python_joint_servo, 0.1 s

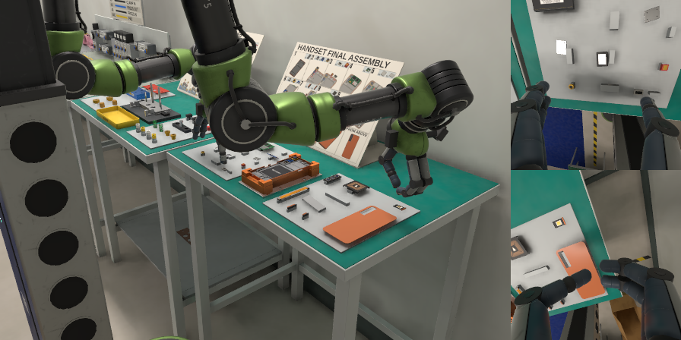R joints 26 7 92 40 -103 87, 484 -337 93, 0 0 -100, -26 -97 0, 10, tips 0 -14 129, 12 13 131, -12 13 131. L joints 3 -14 107 31 -97 85, 369 200 48, 1 15 -99, -8 -98 -15, 126, tips 0 75 146, 12 -74 147, -12 -74 147. Torso joints 735. Base. Camera -229 -817 527, 54 73 -43, 80 -60 -2
right.servo_j([0.448, 0.117, 1.600, 0.706, -1.802, 1.519])
right.gripper.move(0.010)
right.move_thumb(0.000, -0.014, 0.129)
right.move_index(0.012, 0.013, 0.131)
right.move_middle(-0.012, 0.013, 0.131)
left.servo_j([0.050, -0.242, 1.867, 0.541, -1.684, 1.481])
left.gripper.move(0.126)
left.move_thumb(0.000, 0.075, 0.146)
left.move_index(0.012, -0.074, 0.147)
left.move_middle(-0.012, -0.074, 0.147)
torso.move(0.735)
base.move(0.000, 0.000, 0.000)

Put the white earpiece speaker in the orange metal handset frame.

left.servo_j([0.058, -0.236, 1.842, 0.540, -1.672, 1.465])
